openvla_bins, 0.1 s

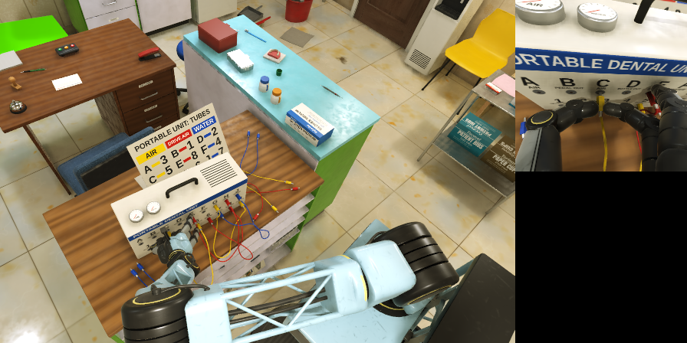R -328 242 1257, -37 -22 90, 88 -40 26, 6, tips 0 -16 159, 30 94 177, 0 13 161, -30 95 176. Base. Camera 1303, 9 -59 -80

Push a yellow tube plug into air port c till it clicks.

127 127 129 127 129 130 0 128 128 128 128 128 128 128 128 128 128 128 128 128 128 128
